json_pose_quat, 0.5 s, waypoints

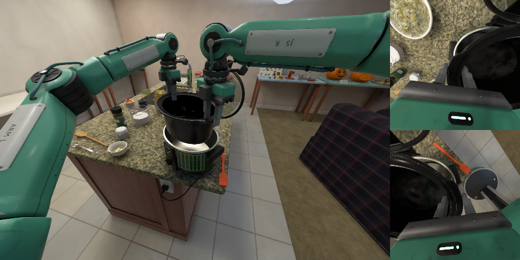R 524 29 279, 0 1 -100, -68 -73 -1, 36. L 722 230 273, -2 -1 -100, -70 -71 2, 36. Base. Camera 146 17 489, 82 15 -56, 18 -98 0
{"right": {"position": [0.524, 0.029, 0.279], "rotation": [0.004, -0.930, 0.368, -0.001], "gripper": 0.036}, "left": {"position": [0.722, 0.230, 0.273], "rotation": [0.009, 0.926, -0.378, -0.009], "gripper": 0.036}, "base": [0.000, 0.000, 0.000]}

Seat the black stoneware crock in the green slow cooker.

{"right": {"position": [0.523, 0.024, 0.207], "rotation": [0.001, -0.930, 0.368, 0.003], "gripper": 0.026}, "left": {"position": [0.721, 0.225, 0.199], "rotation": [0.001, 0.927, -0.375, -0.004], "gripper": 0.001}}
